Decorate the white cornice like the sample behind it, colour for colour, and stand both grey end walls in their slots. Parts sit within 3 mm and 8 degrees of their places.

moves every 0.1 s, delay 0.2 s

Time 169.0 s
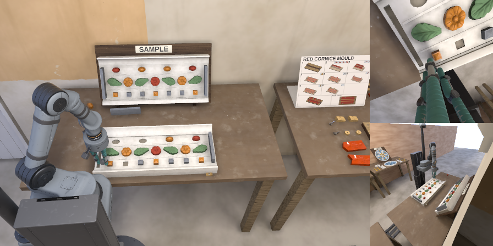C550 R407804451499600500593501536027e388678428

R541506507500502499500
R531511505500502499500
R517513502500502499500
R505512501
R499508501501501499500
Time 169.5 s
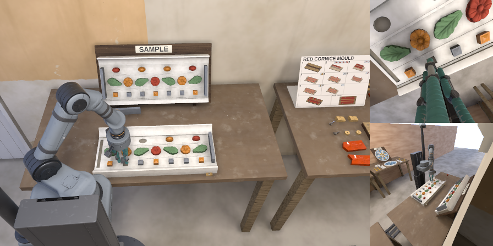C550 R428807454499600499595501532027e404682434

hold
hold
hold
R500500500
R500502499
R500504499499501499500
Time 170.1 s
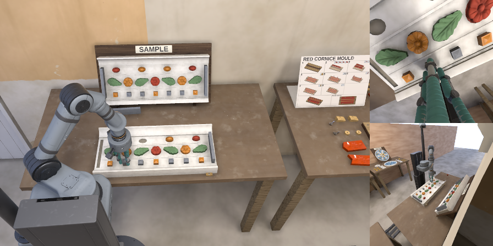C550 R429810454500600500595500531027e406685435

R500506499
R500505500
R500504500
R500504500
R500504500
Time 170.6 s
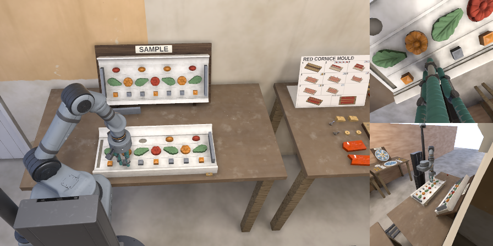C550 R429812454500600499595500530027e407686436

hold
hold
hold
hold
R500500500499500500510
R500500500499500500507
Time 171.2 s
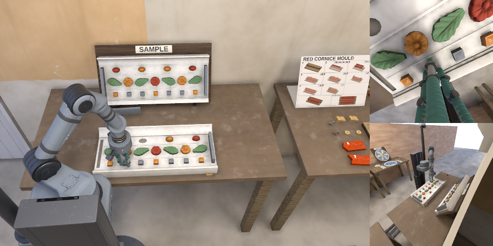C550 R429813454500600499595500530027e407687437

hold
hold
hold
R500494500
R500485500501500500500
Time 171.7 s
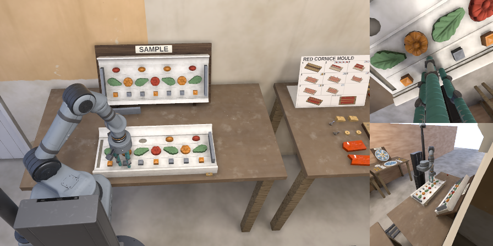C550 R429813454500600499596500530038e407687437

R489482502501501500500e483490489
R474484505500502500511
R459490508
R450496510500501500500
R447500511500501500500
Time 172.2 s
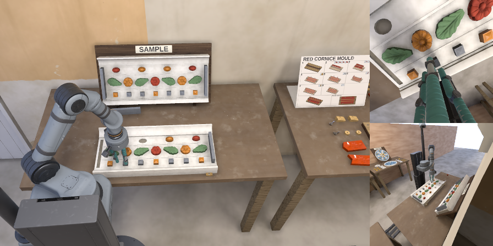C550 R424807455501600499596500528035e400683434

R446500511500502501500
R446500511500502501500
R446500511
R446500511500501501500
R446500511500502501500
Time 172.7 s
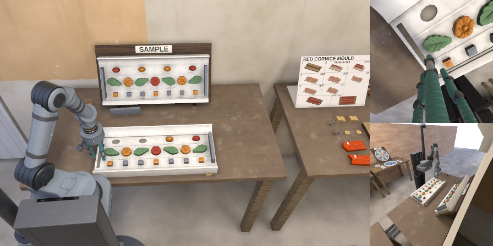C550 R395806461501600499597499526045e382680435

R446500512501502501500
R446500512501502501500e469506498
R446500511e469509498
R446500511500502502500
R447500512
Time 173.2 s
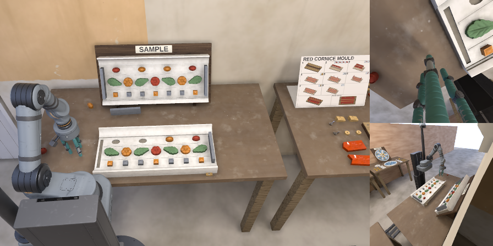C550 R366806467502600499597499523045e364682435

R447501513501501501500
R447501513501502501500
R447500511
R452501510500502501500
R460504509
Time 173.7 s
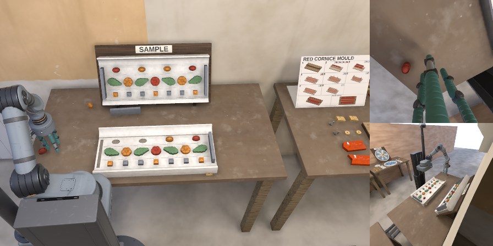C550 R337806473501600499598499520045e347688436

R473508507501501501500
R486511504
R495508502
R499503501
R500501501500500501500
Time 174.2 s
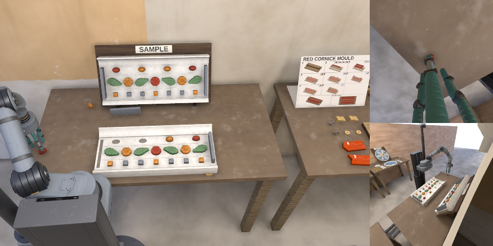C550 R319809477501600499598499518045e337694439

hold
hold
R501503501500502500500
R501508501500504500500
R500514501
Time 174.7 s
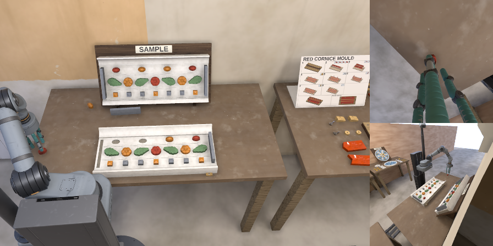C550 R318810477500600499598500518046e337695439

R499518500
R500517500
R500513500
R500508500
R500504500
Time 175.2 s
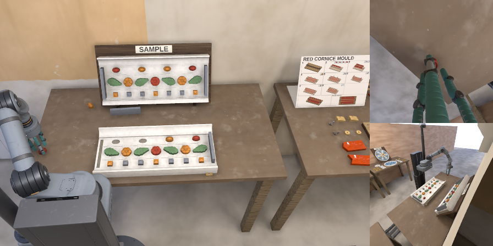C550 R318817477500600499599500514045e335699442

R500502500
hold
hold
R500500500500500501478
hold
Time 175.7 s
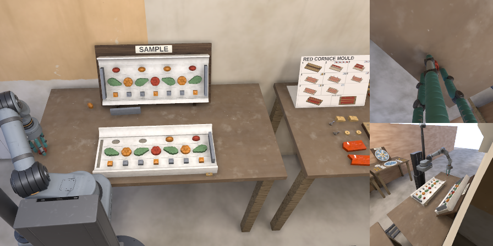C550 R318820477500600499599500514046e335701443

R500500500500500500500
hold
R500500500
hold
hold
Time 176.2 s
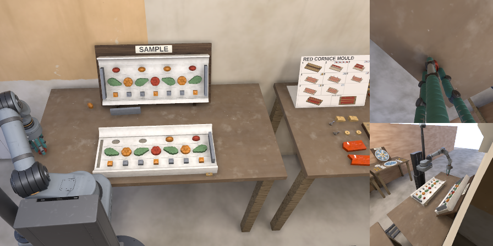C550 R318820477500600500599500514032e335701443

hold
R500497500500501500500
R500490500500502500500e503495493
R504482500500504500500
R514474501500506500500
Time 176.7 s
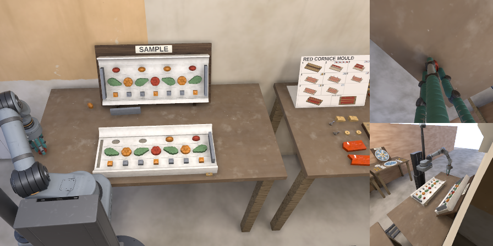C550 R318819477500600500599500514031e335701443

R526471503500508500500
R540476505499508500500
R549483506499508499500
R553490507499508499500
R553495507499508499500
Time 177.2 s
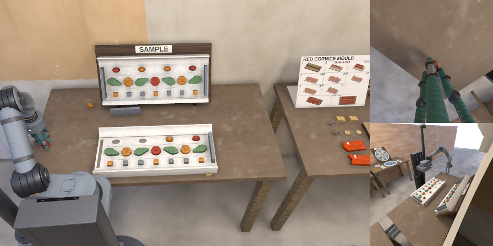C550 R329807479499600500600501502031e344691439

R553498507500508499500
R554499507500508499500
R554500506500508499500e529500507
R553500507500508499500e529500507
R553500506500508499500e529501508
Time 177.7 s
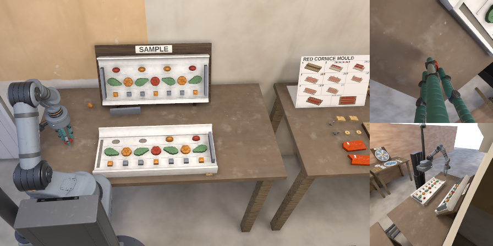C550 R358804482499600500599501487031e361686442

R553500507500508500500e531501509
R554500507500509500500e532501510
R554501507500509499500e530505509
R553500507500508499500e530505508
R549502506500508499500
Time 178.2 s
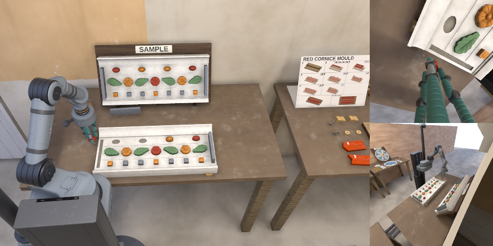C550 R387804485499600500596501472031e378686447

R542506505500508499500
R530511504500507500500
R515514502500506500500
R504512501500504499500
R500506500501502499500
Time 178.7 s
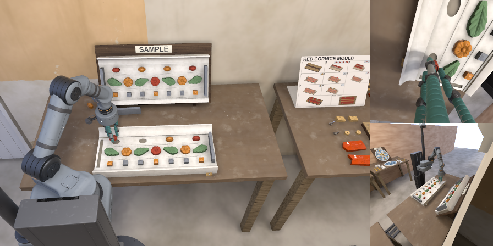C550 R411806488499600499591500458031e393690452

R499502500
hold
hold
hold
R499502500500501500500
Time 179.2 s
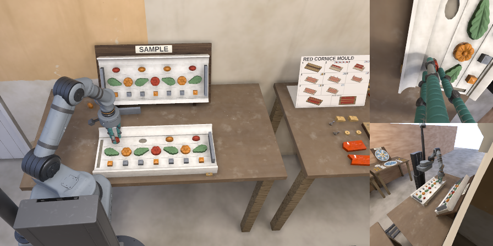C550 R412810489500600500589500454031e394692453

R499505500500502500500
R500506500
R500505500
R500504500
R500504500
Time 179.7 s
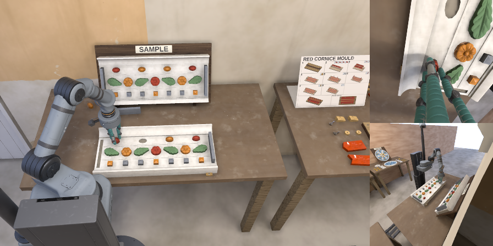C550 R412812489500600500588500453031e394693454

R500504500
R500503500
hold
hold
R500501500
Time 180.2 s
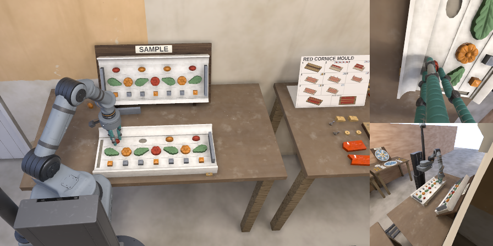C550 R412814489500600500588500453031e394695455

R500501500500500500510
R500501500500500500507
hold
hold
hold
R500495499
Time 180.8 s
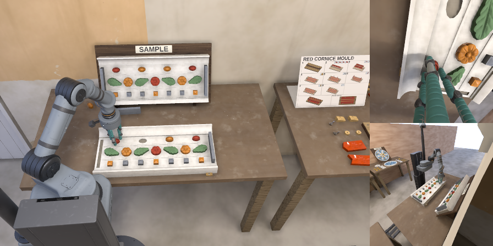C550 R412814489500600500588500453038e394695455

R500486500501499499525
R495476506502499498500
R486470514503499497500
R476475525503498496500
R468484535503498496500
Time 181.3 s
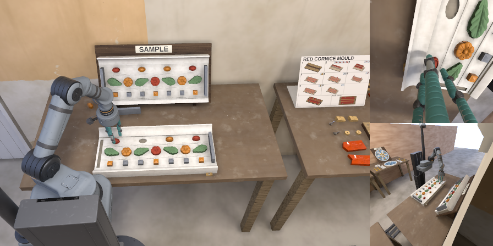C550 R410806490502600502588499453050e392691452

R464492541503498497500
R464496543504498497500
R466498543504498496500
R467500544504498496500
R468501546504498497500
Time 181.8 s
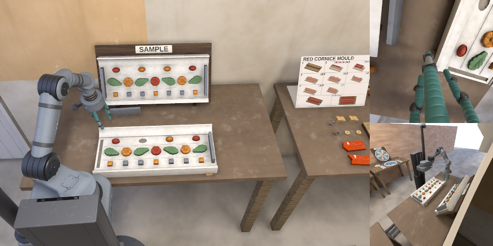C550 R393799510509599508590496457063e379691456

R469501546504498497500e481523522
R470500546504498497500e482525522
R470500547505498497500e483528525
R473503549505498497500
R475507549504498497500
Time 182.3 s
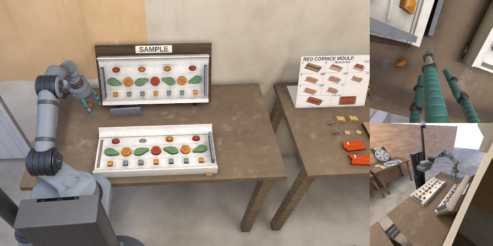C550 R376799535515598514591492459063e368702469

R480513543504498497500
R484519534505498497500
R490519521504498497500
R496517510503498498500
R500511505
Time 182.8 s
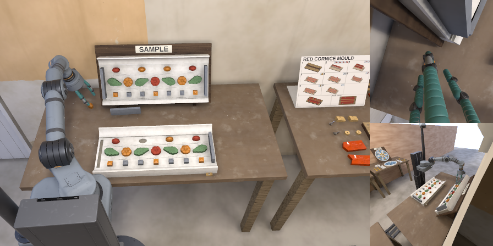C550 R364806557522595520591488461063e362722484

hold
hold
R500500500
hold
R503504501499495501500
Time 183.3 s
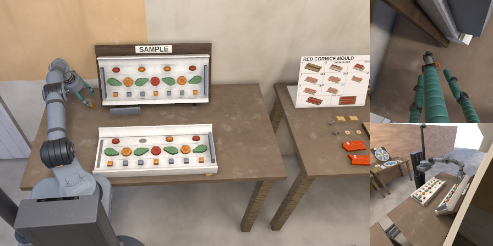C550 R364809558522595523592487462063e361728485

R507509502497490503500
R508513503497491503500
R506517504
R502516503
R501513503
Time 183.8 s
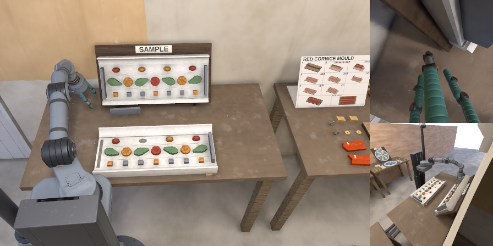C550 R367814559517596522595489472064e365728487

R501508502
R502505501500500500481
hold
hold
hold
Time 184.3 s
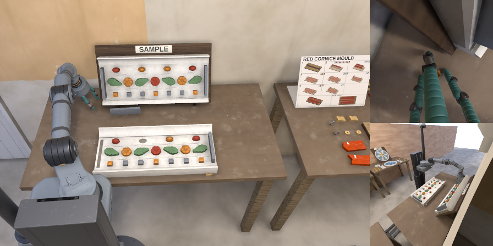C550 R367819560517596522596489473061e366733488

hold
hold
R500500500500500500494
R500494500500504500500
R500486499500509500500
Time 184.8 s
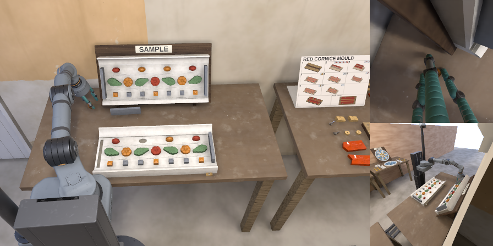C550 R367819560517596522596489473049e366733488

R500475493500515500500
R499467484500521500500
R503466472500525500500
R509470460499526499500e488466476
R518478453499526499500e493466471
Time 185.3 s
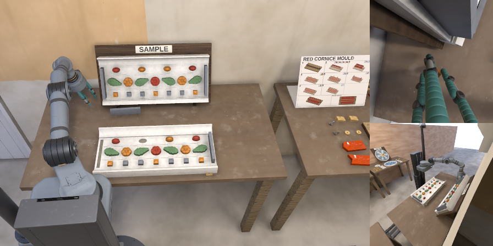C550 R367807556521596517585490449049e365728487

R526484453499526499500e501469473
R534490456499526499500e508476478
R538494459498526500500e513484480
R540497461498526500500e517487484
R542498462499526499500
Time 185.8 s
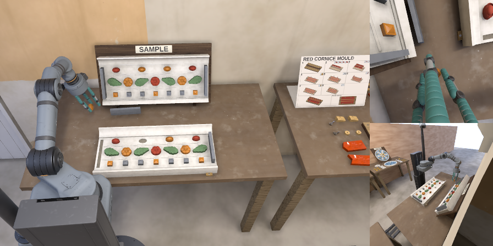C550 R380798533527596506552491415049e363710473

R544500464499526499500
R545500466499526500500
R546500468499526500500
R545500470499525500500
R545501470499525500500
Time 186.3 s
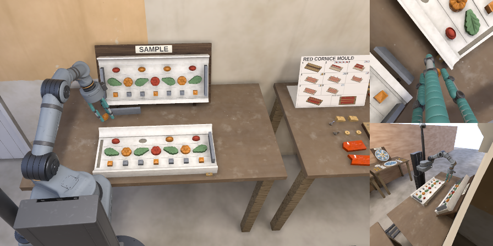C550 R403797513526596492506490401049e374704465

R546500471499525500500
R547500472499526499500
R547501473500526499500
R546505474500525500500
R544509475500525500500
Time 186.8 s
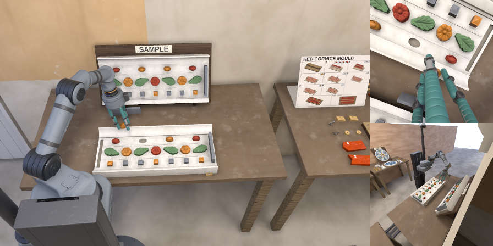C550 R428797497519596480459490409049e391702462

R537516480500525500500e531516500
R526522486500524500500
R514523493500521499500
R505518498500516499500
R499511500500509499500
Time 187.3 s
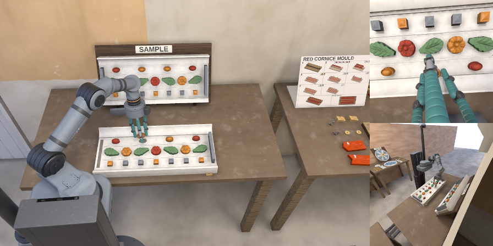C550 R447805486508596474422489438049e408708462

hold
hold
hold
hold
R500501500
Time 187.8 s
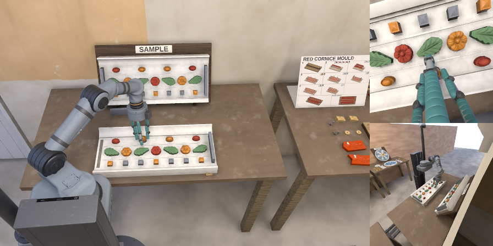C550 R447809486506596473416490447049e411712463

R500503500500501500500
R500505500
R501505500
R500504500
R500504500
R500504500
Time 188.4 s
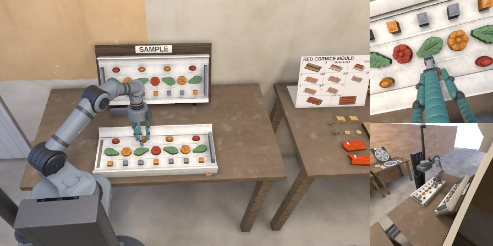C550 R447811486505596473415490448049e412713464

R500504500
R500504500
hold
hold
hold
